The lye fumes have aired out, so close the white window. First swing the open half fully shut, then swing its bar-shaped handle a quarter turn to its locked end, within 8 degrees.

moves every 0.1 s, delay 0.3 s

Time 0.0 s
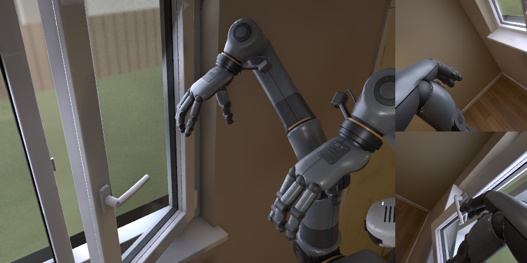C529 R507601442499600500409499459096t517487622i529606624m506607625r482607621e569617412 L546601365500600501591500542096t517513622i529394624m506393625r482393621e612616326

hold
R498500502501500501500t500506502i499494501m500494500r501494500
R495499505504499504500t500511502i499489501m500488500r501488500
R491499509507499506500t500512501i499489501m500488500r501489500
R487499512509499508500t500512500i499488500m500488500r501489500
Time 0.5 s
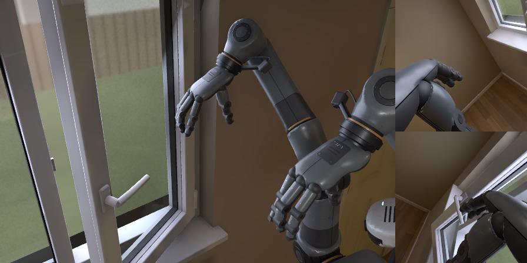C529 R506601443499600500409499458096t517487622i529606624m506607625r482607621e569617412 L546601365500600501591500542096t517513622i529394624m506393625r482393621e612616326

R485499514512499510500t500510500i499488500m500488500r501488500
R485499515514499511500t500511500i499489500m500488500r501489500e496503488
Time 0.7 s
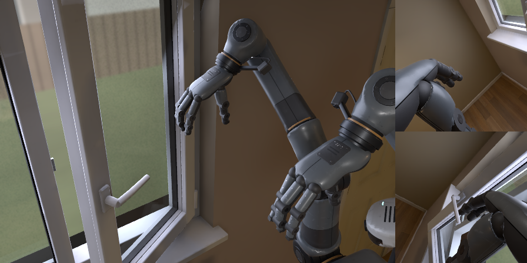C529 R505601444495600504409497458085t517495624i528597625m506598625r483598621e569617412 L545601365500600501591500542096t517513622i529394624m506393625r482393621e611616326

R487498515515498511500t500502500i500501500m500500499r501494500e493505485
R488498514516497511500t500513499i500495500m500498500r500495500e490506483
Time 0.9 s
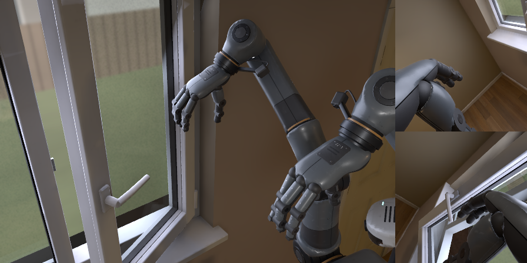C529 R501601447489599511410495457071t517503624i527590625m506591625r483591621e569617411 L546601365500600501591500542096t517513622i529394624m506393625r482393621e611616326

R490499511516497510500t500501500i500497500m500497500r500498500e491507481
R492500510517497508500t500503500r500497500e490509481
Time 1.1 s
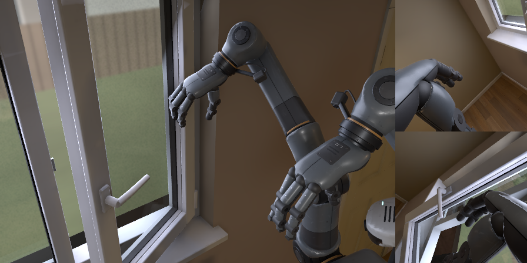C529 R498600451481596522411492455058t517509624i527583625m506584625r484584621e568618409 L545601365500600501591500542096t517513622i529394624m506393625r482393621e611616326

R494501509517497507500t500501500i500498500m500495500r500498500e490509481
R495501507516496506500t501515498i499492499m500497499e491510481
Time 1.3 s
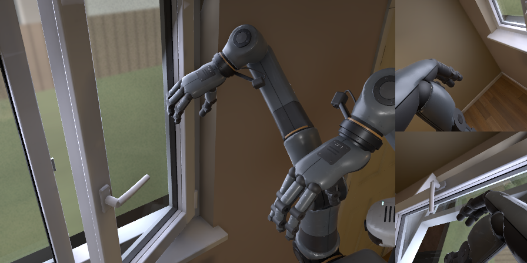C529 R495600455472590533413491452054t517513624i527583625m506585624r484582621e566619405 L546601365500600501591500542096t517513622i529394624m506393625r482393621e611616327

R497501505511497504500t500501500i500498500m500498500e487509486
Re478510493
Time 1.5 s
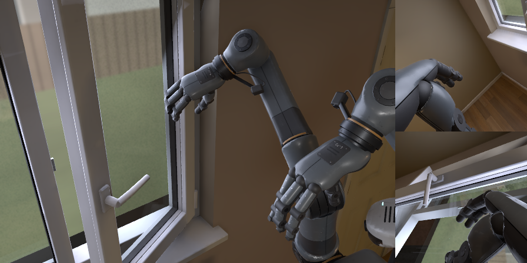C529 R494599457467583544414492449052t517513624i527581625m506582624r484581621e564621401 L545601365500600501591500542096t517513622i529394624m506393625r482393621e611616327

Re472511498
R499501501e470512501
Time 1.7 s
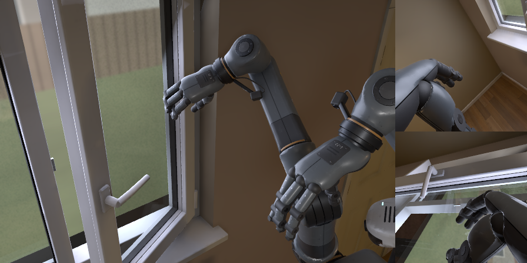C529 R492599459462576552416495446041t517520623i526576625m506579624r484580621e562623397 L545601365500600501591500542096t517513622i529394624m506393625r482393621e611616327

Re470512504
R498502502504499501500
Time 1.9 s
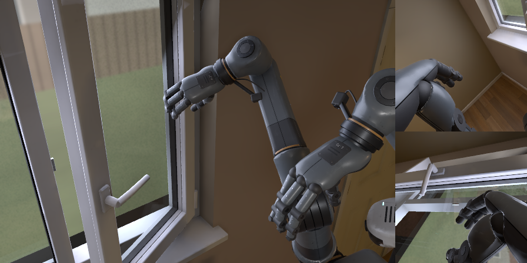C529 R493599459461575553416495446046t517516624i526578625m506579624r484580621e557625395 L546601365499600501591500542096t517513622i529394624m506393625r482393621e611616326

R498504503513498503500e489512489
R499505502518497504500e484519485
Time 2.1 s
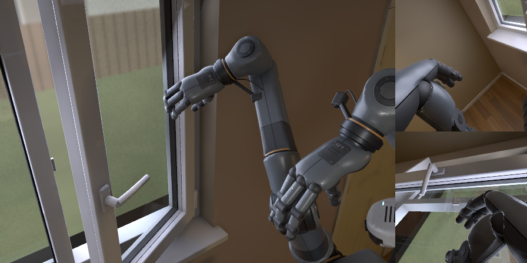C529 R492599459461575553416495446047t517515624i526578625m506579624r484580621e551628395 L546601365499600501591500542096t517513622i529394624m506393625r482393621e612616326

R500506500519496504500e479522487
R499507500518496503500e479523488
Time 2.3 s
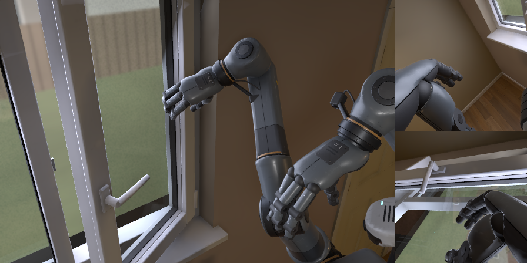C529 R491600460460572557417497445048t517515624i526578625m506579624r484580621e546630395 L545601365500600501591500542096t517513622i529394624m506393625r482393621e612616326

R499509499518496501500e484522486
R499510499518497500500e489521484
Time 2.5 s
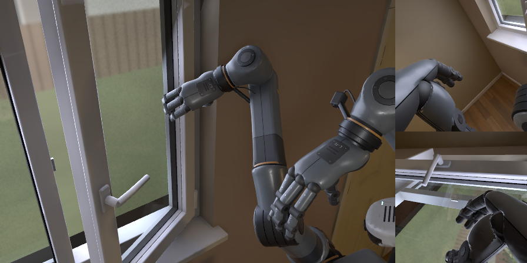C529 R491601461456561565418503442048t517515624i526578625m506579624r484580621e543634392 L546601365500600501591500542096t517513622i529394624m506393625r482393621e611616327

R500511498518497500500e486525487
R502512495518496500500e483528490
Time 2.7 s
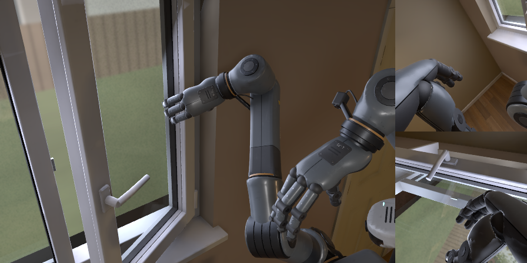C529 R491602461453551572420509441048t517515624i526578625m506579624r484580621e538640389 L546601364499600501591500542096t517513622i529394624m506393625r482393621e611616327

R502513493518496499500e487527489
R502514492518497498500
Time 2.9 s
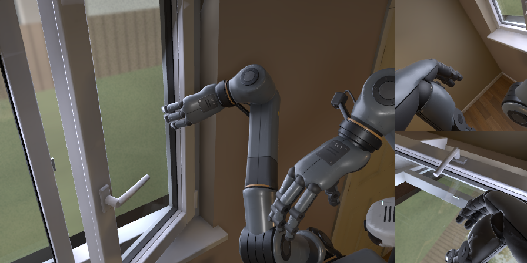C529 R491604461451540577421518441048t517515624i526578625m506579624r484580621e536644386 L545601365500600501591500542096t517513622i529394624m506393625r482393621e612616326

R503514491518497497500
R503515490518496496500
